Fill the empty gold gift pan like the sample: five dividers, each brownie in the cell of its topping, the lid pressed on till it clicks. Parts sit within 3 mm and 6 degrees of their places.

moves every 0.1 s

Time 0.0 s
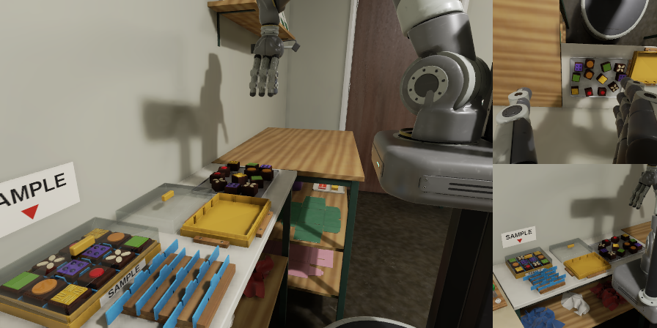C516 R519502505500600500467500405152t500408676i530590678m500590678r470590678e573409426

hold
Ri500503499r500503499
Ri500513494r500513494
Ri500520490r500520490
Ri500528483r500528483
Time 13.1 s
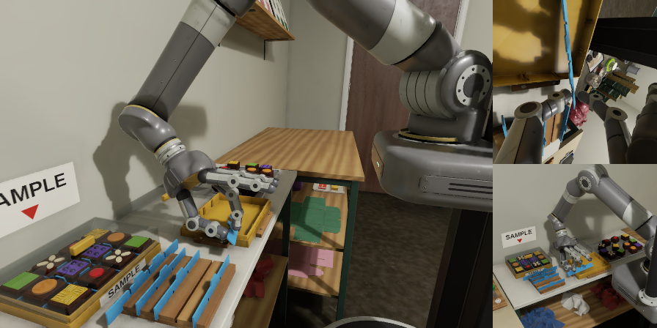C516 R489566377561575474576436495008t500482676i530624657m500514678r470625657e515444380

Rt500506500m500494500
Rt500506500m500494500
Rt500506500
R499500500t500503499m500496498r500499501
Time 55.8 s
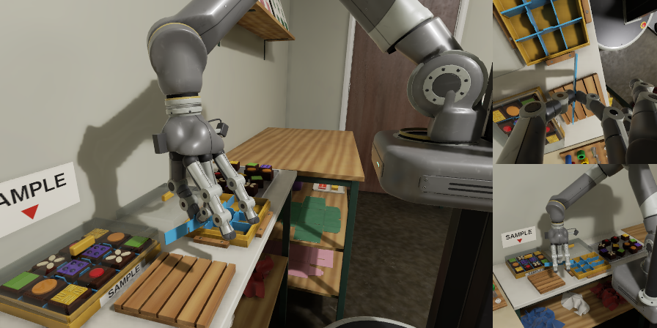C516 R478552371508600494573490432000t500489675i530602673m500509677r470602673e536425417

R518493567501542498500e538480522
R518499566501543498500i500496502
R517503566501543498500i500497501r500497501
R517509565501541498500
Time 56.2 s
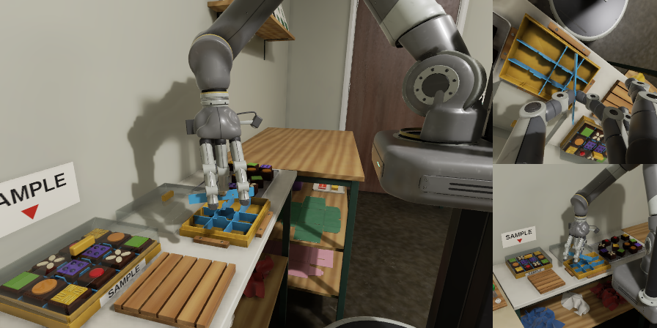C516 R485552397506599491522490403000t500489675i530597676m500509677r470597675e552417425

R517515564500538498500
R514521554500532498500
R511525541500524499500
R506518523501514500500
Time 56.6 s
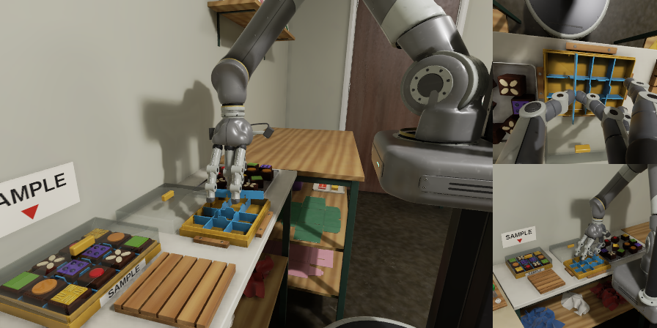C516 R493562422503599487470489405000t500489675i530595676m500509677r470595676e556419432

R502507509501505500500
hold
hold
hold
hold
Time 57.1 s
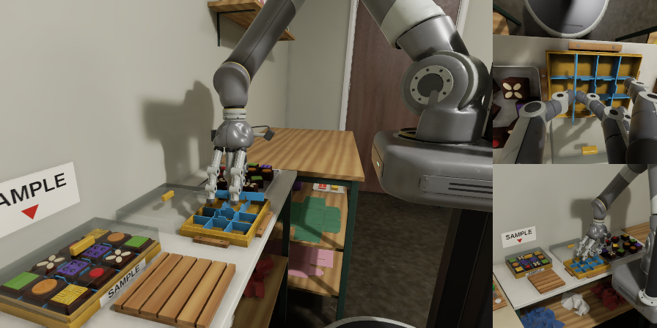C516 R493562423502599488468489406000t500489675i530595676m500509677r470595676e556419433

hold
R500503500499500500500
R500505501498500501500
R500505502498500501500
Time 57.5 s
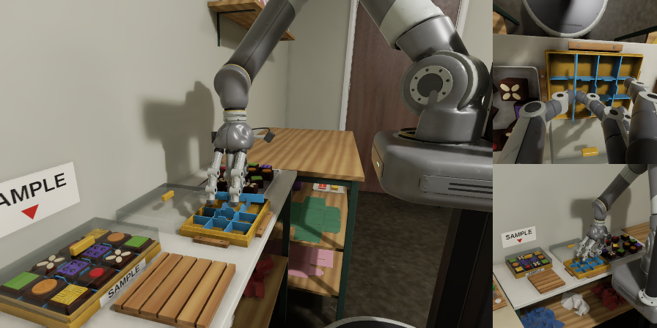C516 R493564423502599486468488406000t500489675i530595676m500509677r470595676e555420434

R500505501
R498504500
R496503500
R497502501
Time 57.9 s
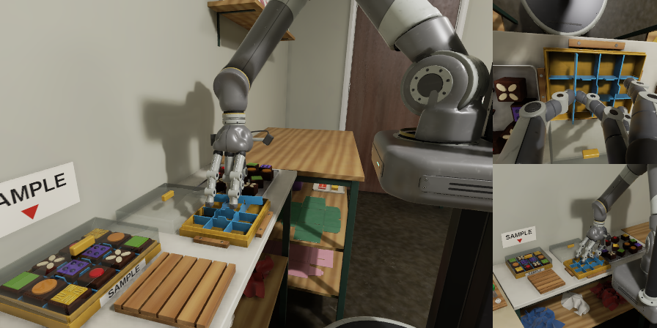C516 R492566423502599486468487406000t500489675i530595676m500509677r470595676e554421435

R499503501500500501500
R499504500501500502500
R500504500501500502500
R500504500500499503500
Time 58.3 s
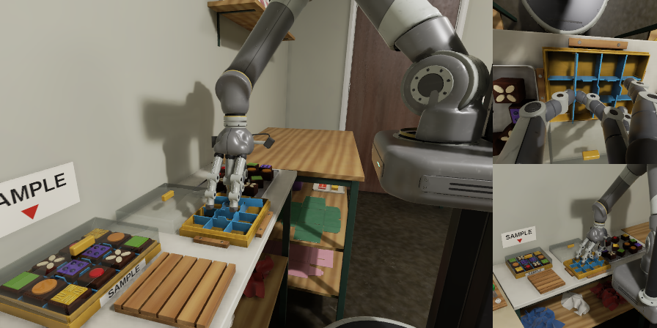C516 R492567423499599487469487406000t500489675i530595676m500509677r470595676e554422435

R501505501500500503500
R501505500500500503500
R501505499499500503500
R501505500
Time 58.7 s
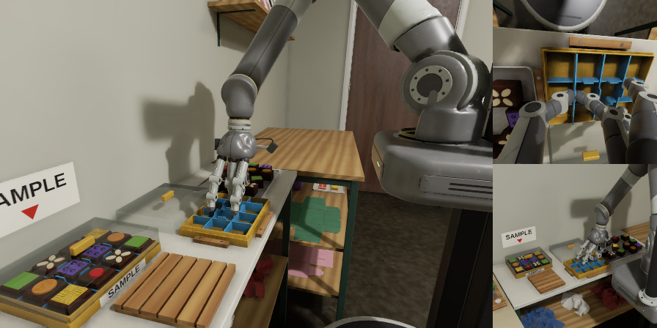C516 R492570423495599486469485406000t500489675i530595676m500509677r470595676e555422437

R501505501498500501500
R500504500
hold
hold
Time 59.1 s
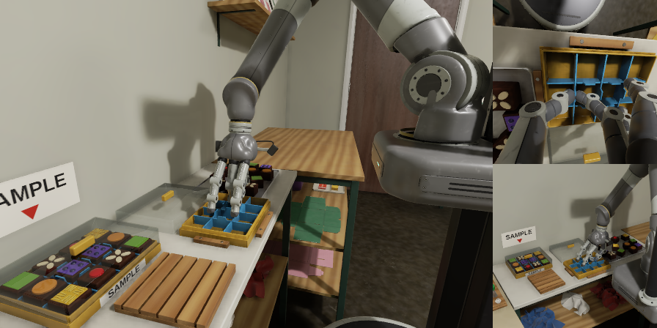C516 R492571423494599484470483406000t500489675i530595676m500509677r470595676e555423438

Rm500480490
Rt500506498m500490496
R500501500t500499500m500500501
R500500500t500498500m500502500
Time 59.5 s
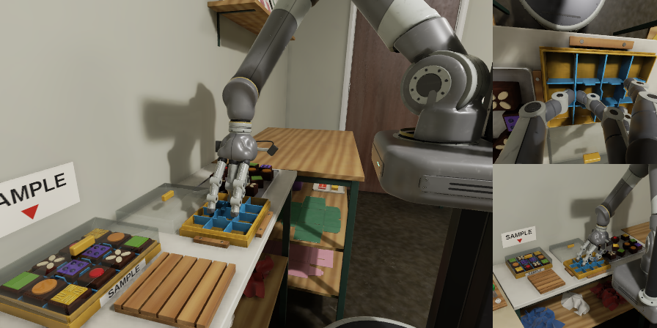C516 R492571423494599484470483406000t500488676i530595676m500510678r470595676e555423438

Rt500497500m500503500
R500500500t500496500m500503499
R500497500t500491500i500510495m500509500r500510495
R500490500t500483500i500517491m500516500r500519489
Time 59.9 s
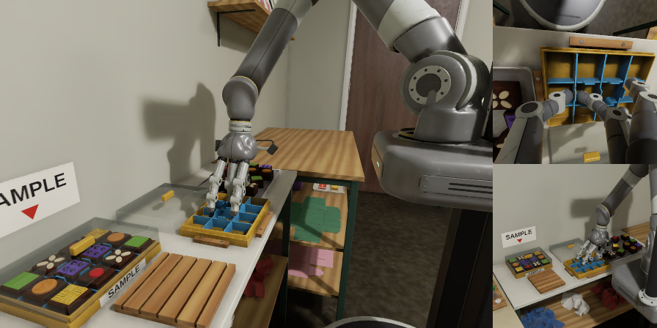C516 R492570423494599484470483406007t500484676i530597675m500514678r470597675e555423438

R499483503t500477500i500517490m500523500r500520488
R494481518501500499500i500516489r500518488
R488484535502500499500i500513490m500511500r500511492
R482490548503500499500i500510493r500508494
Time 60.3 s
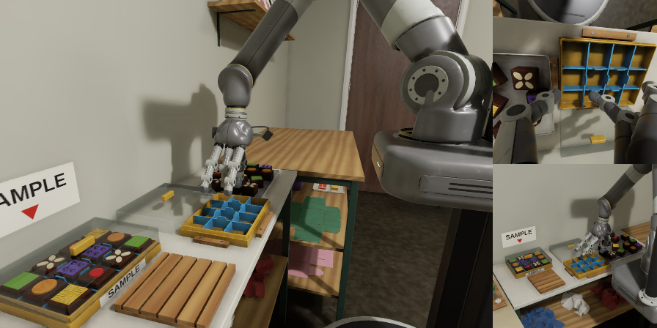C516 R489562434495599487470486406050t500462676i530619661m500536678r470621660e559421438

R480494555504500499500i500506495
R480498557504500499500i500503497r500503497
R480500557504500498500r500501499
R480502557505500498500i500505496
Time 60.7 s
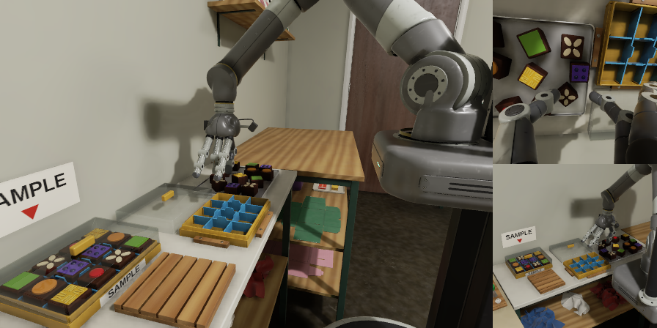C516 R481562460498600492469492405052t500461676i530620661m500537678r470624657e556428446

R480504554505500499500i500505496
R483507545504500500500
R488509534
R493507518502501500500
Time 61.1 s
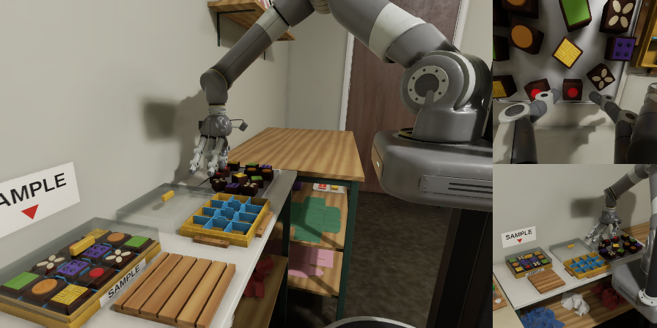C516 R475565478499600496469496405052t500461676i530624657m500537678r470625657e551437453

R498502505
hold
hold
R499507500500499500500t500504500m500496500
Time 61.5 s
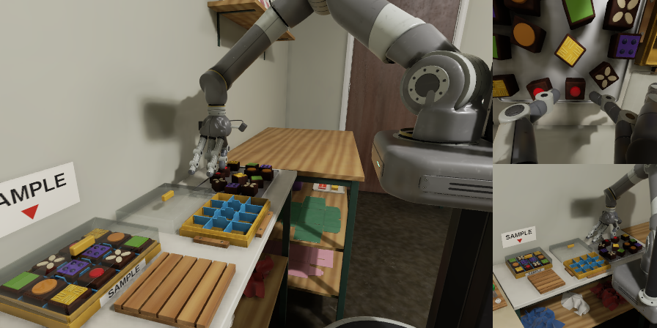C516 R474565478499600497469497405052t500461676i530624657m500537678r470625657e550438453

R499512499t500505500m500495500
R500512499
R500508499t500505500m500495500
Rt500505500m500495500
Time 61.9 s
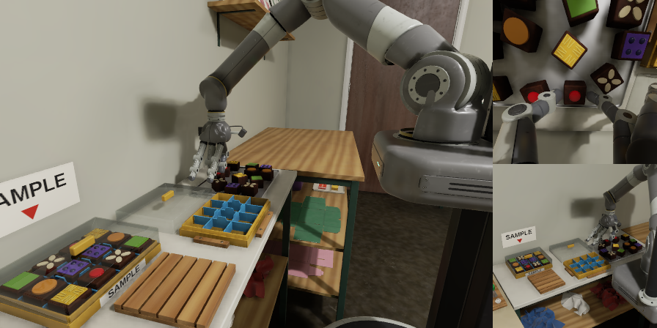C516 R474570478499600496469496405041t500466676i530624657m500531678r470625657e548440454

Rt500505500
Rt500501500m500499500
Rt500503499i500498502m500495498r500496503
R500499500i500495505m500494498r500493506
R500496500t500504499i500493506m500493499r500493506
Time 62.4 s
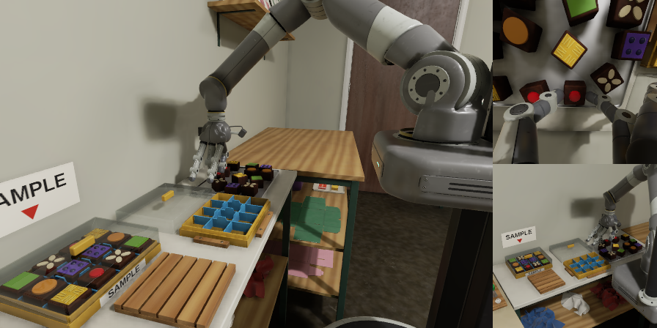C516 R474570478499600497469496405038t500468676i530624658m500529678r470622659e548440454

R500491500i500493506m500494499r500492506
R500486500i500494505r500492506
R501481500t500504499r500493505
R501478497r500493505
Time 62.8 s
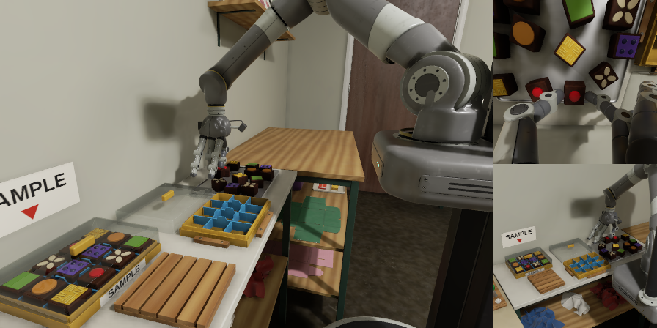C516 R474564478499600497469496405036t500468676i530615665m500528678r470612667e550437452

R502481481
R503487463
R504491449
R506494442
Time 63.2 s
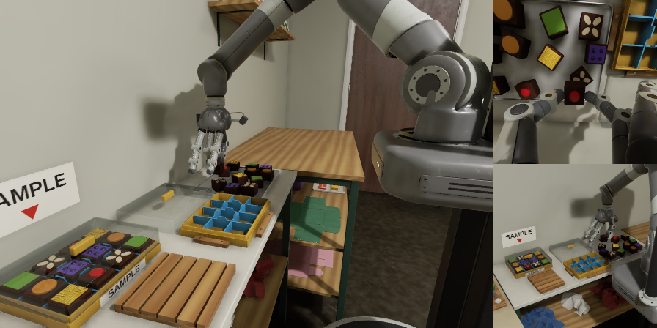C516 R475557464499600497469497405035t500469676i530614666m500528678r470607670e552429444

R506498441
R506500440
R506503439
R506505442e496492481
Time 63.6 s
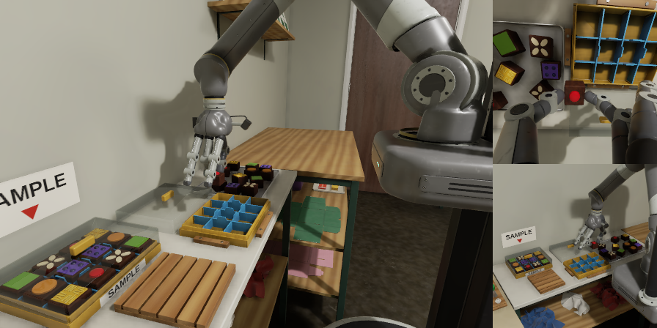C516 R477557440499600497469497405035t500469676i530614666m500527678r470607670e551422433

R505508451
R504509464
R502506481
hold
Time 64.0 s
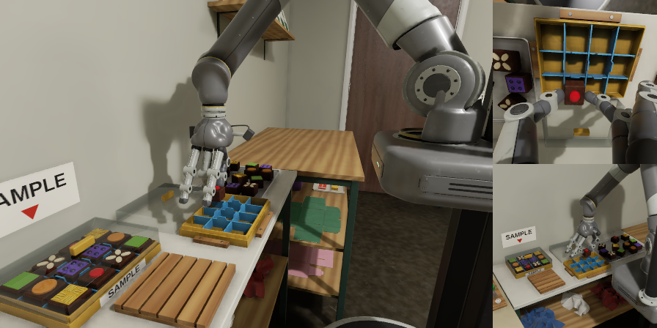C516 R479561420499600497469497405035t500469675i530614666m500527678r470607670e548421428

R500500500
hold
hold
hold
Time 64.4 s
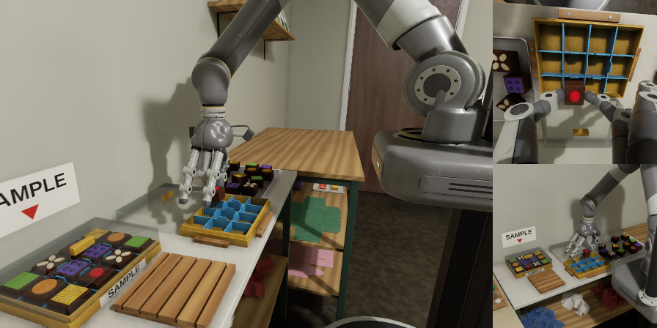C516 R479561420499600497469497405035t500469675i530614666m500527678r470607670e548421428

R500504501
R500509501
R500515501
R500517500
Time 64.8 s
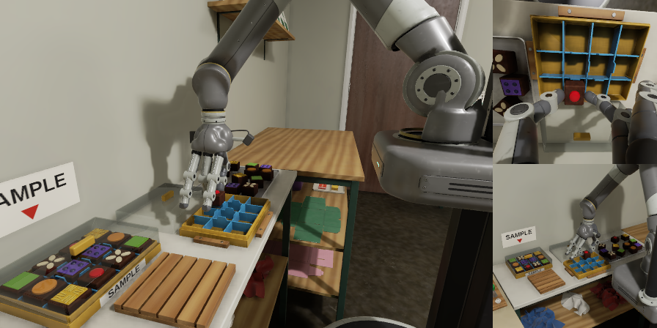C516 R479565420499600497469496405035t500469675i530614666m500527678r470607670e546423429

R500511499
R500503500
hold
hold
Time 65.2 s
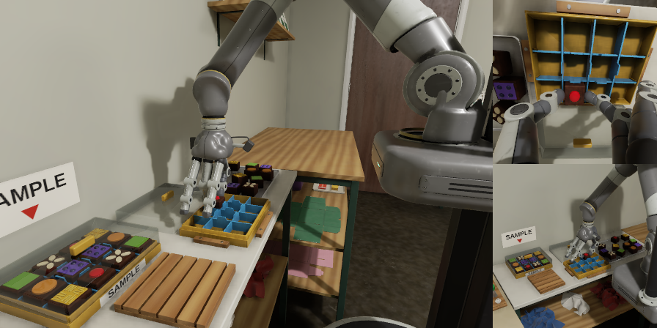C516 R479567420499600497469496405035t500469675i530614666m500527678r470607670e544424429

R500500500m500496499
R500501500t500501500m500499500
R500501500t500499500m500501500
Rt500498500m500502500
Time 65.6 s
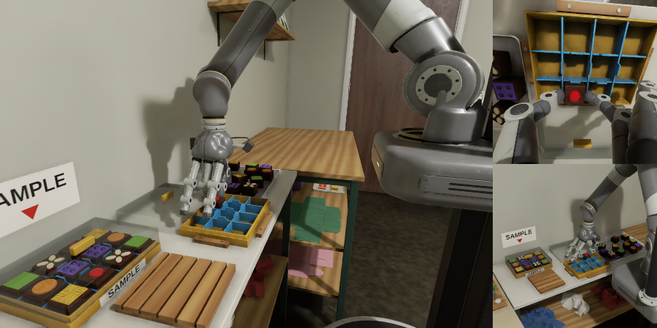C516 R479568420499600497469496405036t500469676i530614666m500528678r470607670e544424430

Rt500496500m500503500
R500498500t500495500m500504500
R500492500t500494500i500505496m500507500r500508494
R501486503500501500500i500507494r500513491
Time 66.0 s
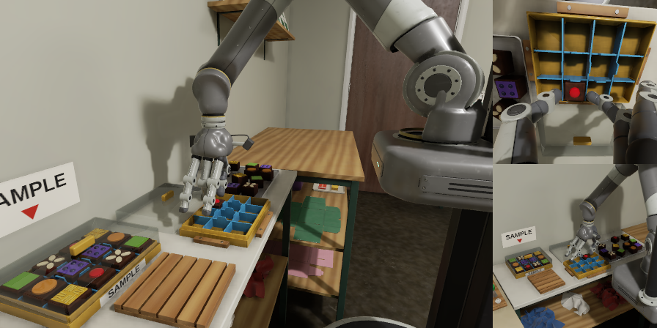C516 R478565421499600497469496405047t500463676i530616664m500534678r470611668e545424429

R505485519500505500500t500497500i500506495r500514490
R509488537500511500500i500505496m500502500r500509492
R512492550500515500500i500505496r500505496
R514496555500518500500i500505496
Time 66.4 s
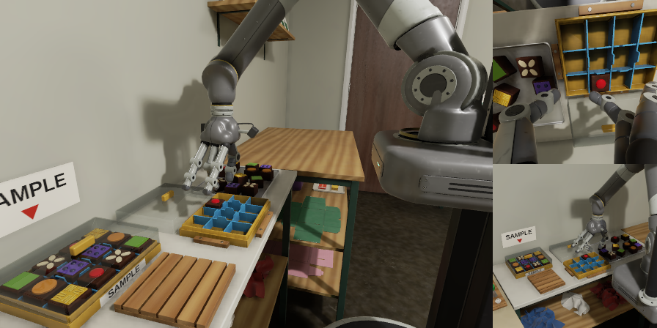C516 R482561435498600497456497410051t500462676i530620661m500536678r470622659e552421432

R514499556500520500500i500504496r500502498
R515501557500521500500i500503497r500501499
R515504556500520500500i500504497
R514506554500518500500i500505496
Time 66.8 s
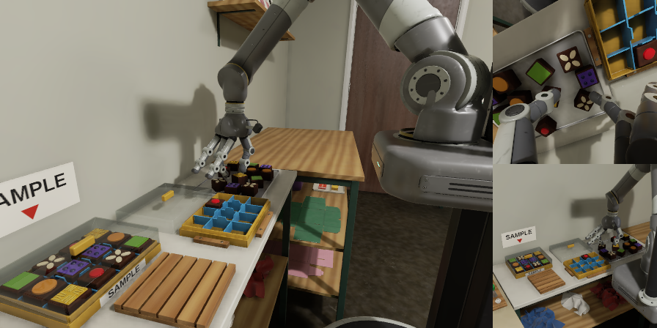C516 R490562463497600497428496431052t500461676i530623659m500537678r470625657e557422439

R511509546501514500500i500503497
R508510534501509500500
R505507518501505500500
Ri500503497
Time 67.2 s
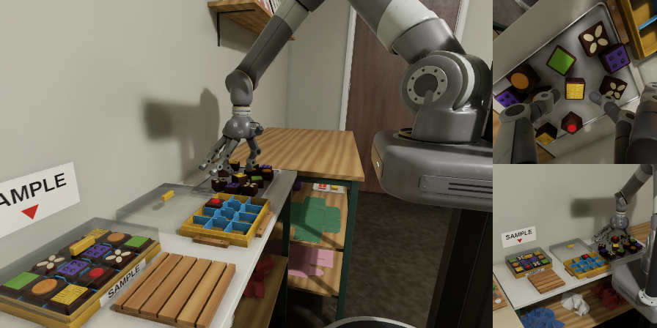C516 R494565475497600498419496441052t500461676i530622660m500537678r470625657e558426445

hold
hold
hold
hold
R499500499
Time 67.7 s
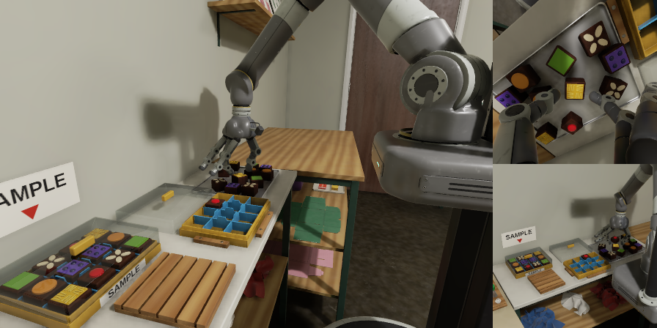C516 R494565475497600498420496441052t500461676i530622659m500537678r470625657e558426445

hold
hold
hold
R500506500t500505500i500503498m500495500
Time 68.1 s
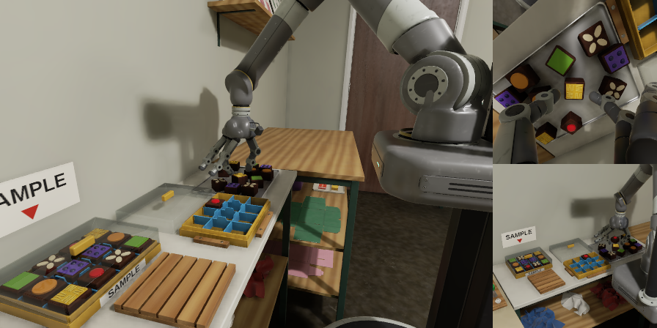C516 R493565475497600498420496441052t500462676i530622659m500536678r470625657e558426445

R500512500
R499511500
R500507501t500505500m500495500
Rt500505500m500495500
